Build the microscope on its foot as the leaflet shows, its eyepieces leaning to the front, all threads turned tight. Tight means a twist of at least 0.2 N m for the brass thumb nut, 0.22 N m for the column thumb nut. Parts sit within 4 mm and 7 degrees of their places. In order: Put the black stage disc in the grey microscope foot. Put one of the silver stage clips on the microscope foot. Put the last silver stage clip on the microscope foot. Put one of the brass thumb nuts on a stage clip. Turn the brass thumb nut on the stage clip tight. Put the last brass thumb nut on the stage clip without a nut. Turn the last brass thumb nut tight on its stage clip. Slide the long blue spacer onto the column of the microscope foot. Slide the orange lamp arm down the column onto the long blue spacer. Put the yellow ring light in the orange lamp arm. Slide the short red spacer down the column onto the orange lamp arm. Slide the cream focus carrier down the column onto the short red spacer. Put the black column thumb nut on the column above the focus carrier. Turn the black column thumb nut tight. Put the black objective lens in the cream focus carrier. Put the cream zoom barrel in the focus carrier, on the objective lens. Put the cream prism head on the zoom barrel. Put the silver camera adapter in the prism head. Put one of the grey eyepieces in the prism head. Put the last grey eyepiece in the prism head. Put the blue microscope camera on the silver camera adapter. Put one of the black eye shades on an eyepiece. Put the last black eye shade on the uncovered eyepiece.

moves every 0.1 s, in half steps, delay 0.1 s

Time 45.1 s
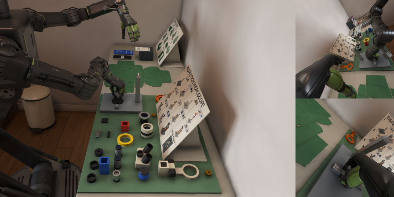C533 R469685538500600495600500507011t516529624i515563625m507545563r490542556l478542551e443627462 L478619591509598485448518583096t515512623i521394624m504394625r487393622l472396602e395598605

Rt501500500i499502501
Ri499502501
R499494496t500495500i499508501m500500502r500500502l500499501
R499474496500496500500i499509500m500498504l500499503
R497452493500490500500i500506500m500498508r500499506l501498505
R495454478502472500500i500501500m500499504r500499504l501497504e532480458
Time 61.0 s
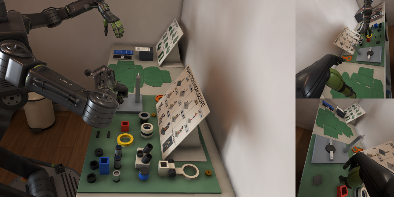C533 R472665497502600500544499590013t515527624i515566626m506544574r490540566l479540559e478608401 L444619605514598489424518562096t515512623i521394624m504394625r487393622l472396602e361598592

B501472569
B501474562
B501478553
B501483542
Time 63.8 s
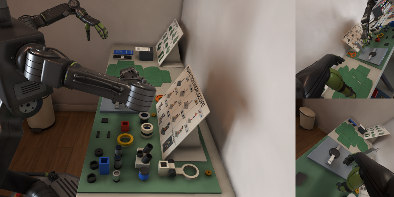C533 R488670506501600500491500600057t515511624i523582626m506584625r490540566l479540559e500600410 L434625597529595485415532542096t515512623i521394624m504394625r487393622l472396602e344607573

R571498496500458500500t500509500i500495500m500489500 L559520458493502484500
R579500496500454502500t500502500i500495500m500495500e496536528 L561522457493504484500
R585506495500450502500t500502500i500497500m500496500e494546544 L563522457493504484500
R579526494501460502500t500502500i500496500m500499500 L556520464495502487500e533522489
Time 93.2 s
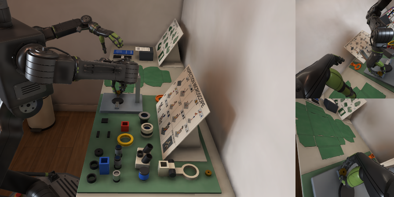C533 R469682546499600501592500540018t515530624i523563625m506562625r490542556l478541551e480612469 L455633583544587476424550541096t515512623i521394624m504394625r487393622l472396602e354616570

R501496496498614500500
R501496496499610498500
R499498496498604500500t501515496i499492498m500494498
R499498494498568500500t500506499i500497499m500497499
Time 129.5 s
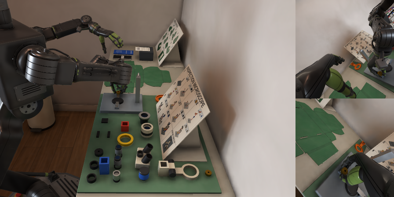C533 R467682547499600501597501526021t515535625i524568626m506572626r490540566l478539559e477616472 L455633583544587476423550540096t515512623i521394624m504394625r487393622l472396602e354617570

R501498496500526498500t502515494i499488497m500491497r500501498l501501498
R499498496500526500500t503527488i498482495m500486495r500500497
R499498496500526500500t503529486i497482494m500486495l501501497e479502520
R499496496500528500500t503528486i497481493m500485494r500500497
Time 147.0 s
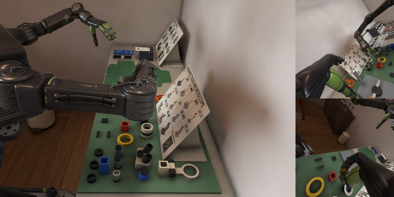C533 R481652476500600499436501577018t515530624i524562624m506564625r490543556l478542551e498590386 L448611551541587471429550550096t515512623i521394624m504394625r487393622l472396602e352607548

R478512526502506499500
hold
Rt500508498i500497499m500495498
hold
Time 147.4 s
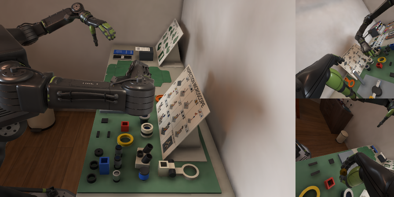C533 R478654479500600500438500578018t514530624i524562625m506564625r490543556l478542551e498591389 L448611551541587471429550550096t515512623i521394624m504394625r487393622l472396602e352607548

hold
hold
R500498498
R503500497
hold
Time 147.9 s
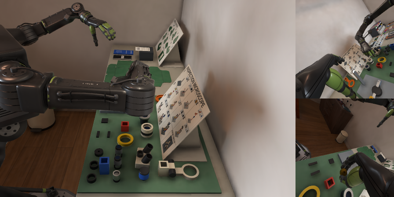C533 R479654479500600500438500578018t514530624i524562625m506564625r490543556l478542551e498591388 L448611551541587471429550550096t515512623i521394624m504394625r487393622l472396602e352607548

hold
hold
B500501499
B500504494
B501510486
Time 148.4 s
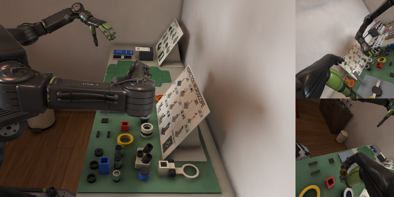C533 R479654479500600500438500579018t514530624i524562625m506564625r490543556l478542551e497591388 L449611551540587470430550551096t515512623i521394624m504394625r487393622l472396602e353607548

B501517477
B502524469
B503530461
B504535454
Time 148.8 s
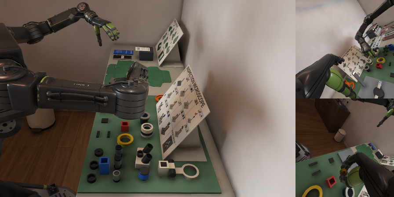C533 R478654477500600500447500585018t514530624i524562625m506564625r490543556l478542551e488591386 L456611552537587466436550558096t515512623i521394624m504394625r487393622l472396602e359607558

B504540446
B505545440
B506550434
B507553429
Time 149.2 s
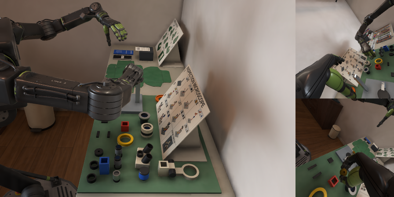C533 R477654475500600500461500592018t514530624i524562625m506564625r490543556l478542551e470591383 L467611552531587461446550567096t515512623i521394624m504394625r487393622l472396602e373607575

B507556425
B508559422
B508560419
B509561417
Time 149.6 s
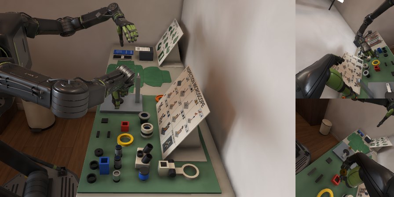C533 R474654472500600500483500599018t514530624i524562625m506564625r490543556l478542551e447591384 L482611550521587455463550578096t515512623i521394624m504394625r487393622l472396602e397607594

B508562417
B508562418
B508560419
B508558422
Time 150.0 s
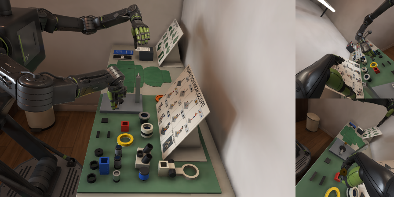C533 R470654470500600500511500599018t514530624i524562625m506564625r490543556l478542551e422591392 L500611543508586450486550585096t515512623i521394624m504394625r487393622l472396602e426607607

R499498498t501508498i499497499m500496499 B508556425
B507554429
B506550433
B505545439
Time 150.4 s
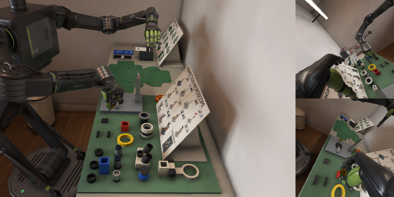C533 R468654469500600500532500595018t514530624i523562625m506564626r490543556l478542551e403591403 L511611534497586450504550586096t515512623i521394624m504394625r487393622l472396602e453607612

B505541445
B504536453
B503530460
B502524468
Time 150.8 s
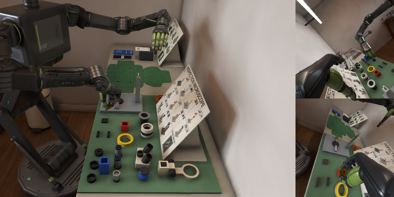C533 R466654469500600500543500590018t514530624i523562625m506564626r490543556l478542551e392591413 L517611528491587451514550585096t515512623i521394624m504394625r487393622l472396602e472607613

B501518476
B501511485
hold
hold
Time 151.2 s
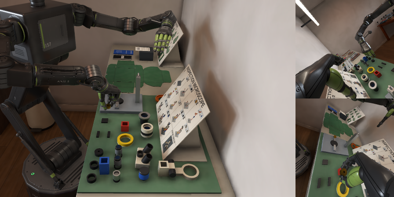C533 R465654469500600500548500588018t514530624i523562625m506564626r490543556l478542551e388591416 L519611525489587451519550584096t515512623i521394624m504394625r487393622l472396602e479607612

hold
hold
hold
hold
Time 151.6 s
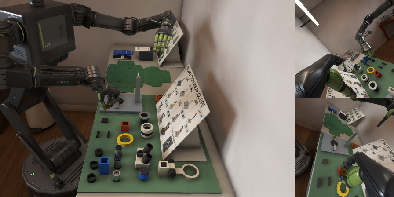C533 R465654469500600500548500588018t514530624i523562625m506564626r490543556l478542551e389591416 L519611525489587451519550585096t515512623i521394624m504394625r487393622l472396602e479607612

hold
hold
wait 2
Le501514486
Le501526478
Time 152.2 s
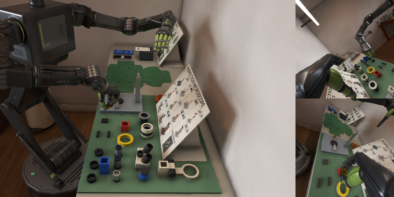C533 R465654469500600500548500588018t514530624i523562625m506564626r490543556l478542551e389591416 L519611525489587451519550584096t515512623i521394624m504394625r487393622l472396602e479608611

Le500528475
hold
hold
hold
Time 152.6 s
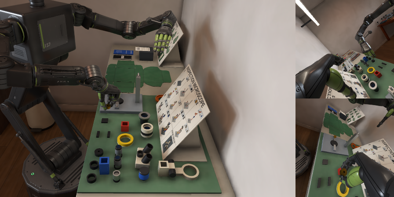C533 R465654469500600500548500588018t514530624i523562625m506564626r490543556l478542551e389591416 L519611525489586451519550584096t515512623i521394624m504394625r487393622l472396602e478612609

R500508529500488500500
R502520560500476500500 L497498503500502500500
R507532592500468500500 L499502520500514500500
R509538611500464498500e576528553 L498504543500528500500
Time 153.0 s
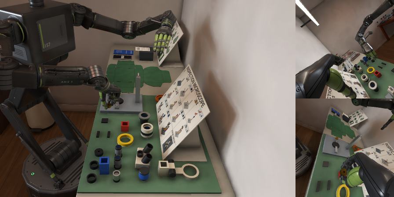C533 R466658480500600500534500594018t514530624i523562625m506564626r490543556l478542551e397595421 L519611526487587452522550584096t515512623i521394624m504394625r487393622l472396602e479612608

R510542624500462498500e583530567 L493510572500538500500
R508542623500462500500e579536576 L488516598500538500500
R506544616500464500500t502510498i499495499m500494498e571542582 L478520612500518500500
R505544602500468498500t502511497i499494498e561538582 L471524616500494500500
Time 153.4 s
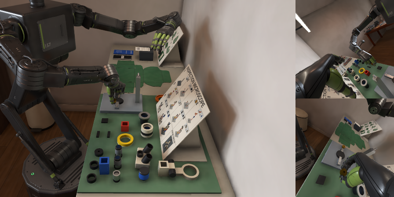C533 R469667503500600500510500600018t514530624i523562625m506564626r490543556l478542551e414602436 L518614542476586455540551576096t515512623i521394624m504394625r487393622l472396602e478610612

R501544566500478498500t502512497m500493498 L464526611500474500500
R500540529500490498500t501512497 L462524602500462500500
R497528505 L467518572502466500500e418464612
R497510497t500508498i499497499m500496498 L479508538502480500500e449456568
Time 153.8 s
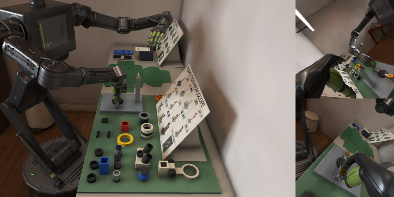C533 R470677516501600499496501600018t515530624i523562625m507564626r490543556l478542551e418608445 L511620566486586451524550583096t515512623i521394624m504394625r487393622l472396602e460608639

R499502496 L489506520500490500500e471468536
L492506517500492500500e480472526
L492504519500490500500e480464526
L489504520500490500500e478460526
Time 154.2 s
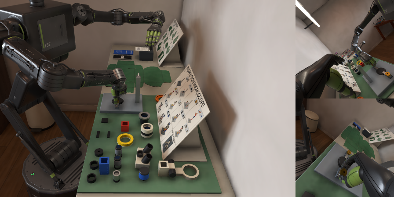C533 R470678515501600500497500600018t515530624i523562625m507564625r490543556l478542551e418609445 L510621570491587451516550585096t515512623i521394624m504394625r487393622l472396602e454600647

L489504522500492500500e479460522
L487502520500492500500
L490502516500490500500
L490504516500490500500
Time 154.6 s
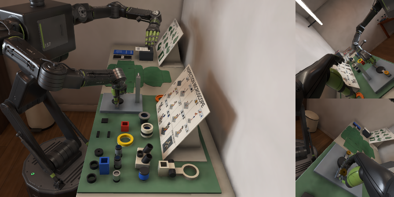C533 R470677515501600499496501600018t515530624i523562625m507564625r490543556l478542551e418608445 L508622575494586450510550586096t515512623i521394624m504394625r487393622l472396602e449590652

Re501498502 L490502516502492499500e483464510
L490502518502492499500e481478512
L488504526500488500500e472482516
L483508537500482500500e460482522
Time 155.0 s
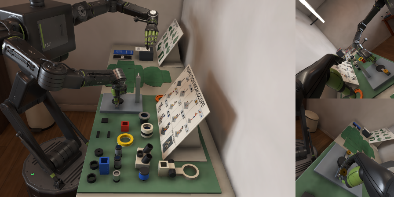C533 R470678515501600500496500600018t515530624i523562625m507564625r490543556l478542551e418608445 L507624580499587450503550587096t515512623i521394624m504394625r487393622l472396602e444583654

L480508541500480500500e453496524
L480510541500480500500e452502522
L481512539500480500500e455506518
L482512541500480500500e451502517
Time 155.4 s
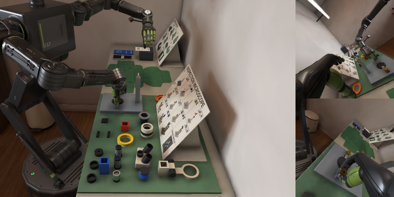C533 R470678515501600500496500600018t515530624i523562625m507564625r490543556l478542551e418608445 L503627589506586450490550586096t515512623i521394624m504394625r487393622l472396602e433582659

L483510537500482500500e458500513
L487504522500490500500e476500507
hold
hold
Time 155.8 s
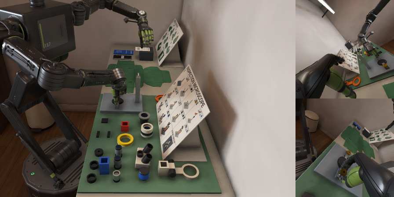C533 R470677515501600500496501600018t515530624i523562625m507564625r490543556l478542551e418608445 L501628594510586451482551584096t515512623i521394624m504394625r487393622l472396602e427582661

L499498498502500500500
hold
hold
hold
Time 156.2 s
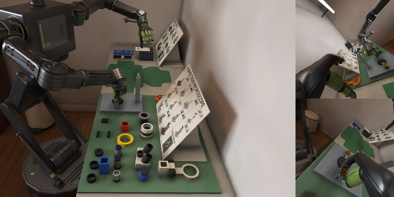C533 R470677515501600500496500600018t515530624i523562625m507564625r490543556l478542551e418608445 L502628594510587451482550585096t515512623i521394624m504394625r487393622l472396602e427582661

R499500496
R501504494
R499506494t499508498
R499506498
R499508498
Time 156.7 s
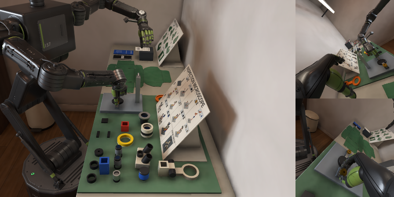C533 R470679514501600500496500600018t514530624i523562625m507564625r490543556l478542551e418609445 L502628594510587451482550585096t515512623i521394624m504394625r487393622l472396602e427582661

R498510500
R498510500
R498508501
hold
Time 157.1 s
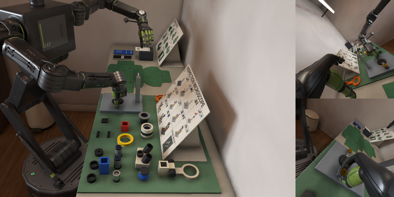C533 R470681514501600500496501600019t514530624i523562625m507564625r490543556l478542551e418611446 L502628594510587451482550585096t515512623i521394624m504394625r487393622l472396602e427582661

hold
Rt501510498i500496499m499495499
R498498500
Rt501510497
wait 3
R499500498502530500500t501508498i499497499
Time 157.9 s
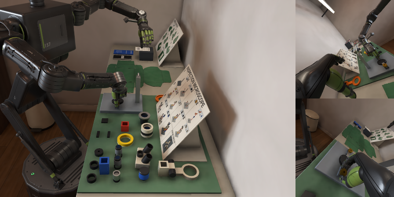C533 R470681514501600500499500600018t514530624i523562624m506564626r490543556l478542551e418611446 L502628594510587451482550585096t515512623i521394624m504394625r487393622l472396602e427582661

R499500498502560500500e487476468
R500500498500572500500t501509498
R501500496500564500500t501511498i499496499m500494498e507444487
R501500496500554500500t501512497i499495498e508448494
